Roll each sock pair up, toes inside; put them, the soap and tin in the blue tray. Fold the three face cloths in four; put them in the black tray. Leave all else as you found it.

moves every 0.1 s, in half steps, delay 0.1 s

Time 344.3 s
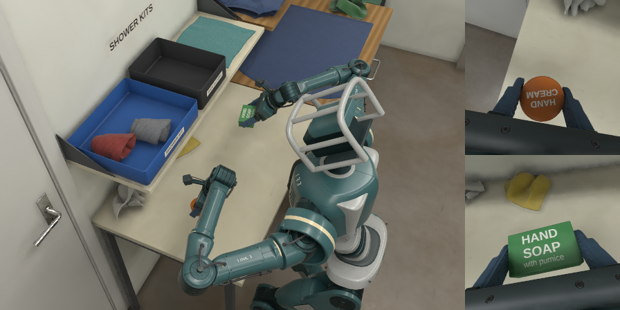C549 R514821580431570518525500597090e618792605 L472822476458589516534500594055e479780395

R495480480e480488505 L499478489
L500492496
L500498500
hold
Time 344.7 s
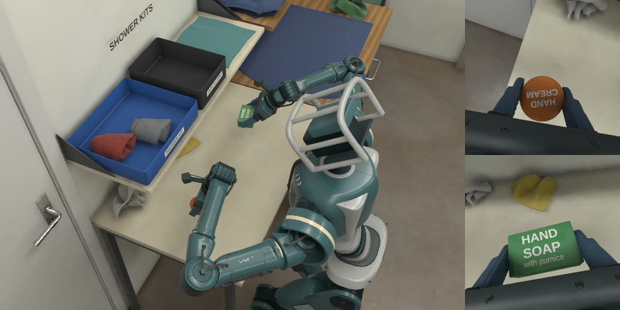C549 R513816575432571517525500597090e613789606 L472816473458590514532500595055e481778393

hold
R500500500
R500498500 L500498500
R500490500e500490500 L500490500e500488500
R500478500e502478499 L500478500e500476500
R502466499e502466499 L500466500e500466500
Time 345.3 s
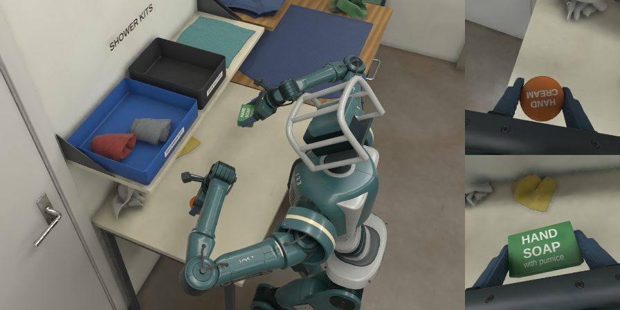C549 R513815575432571517525500597090e613789606 L472815473458590514532500595055e481777393

R502458499e500460500 L500458500e500460500
R500448500e500454500 L500448500e501452502
R500448500e498454501 L500448500e501452502
R500450500e500454500 L500450500e501454502
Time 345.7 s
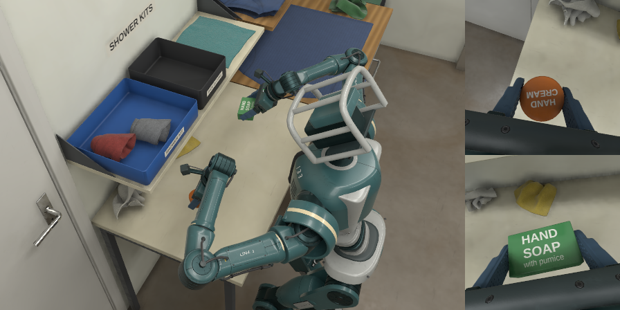C549 R513805575432571517525500597090e613780606 L472805473458590514532500595055e481769393

R500454500e500458500 L500456500e500458500
R500460500e500460500 L502460499e500460500
R500460500e500460500 L500460500e500460500
R500460500e500460500 L500460500e500460500
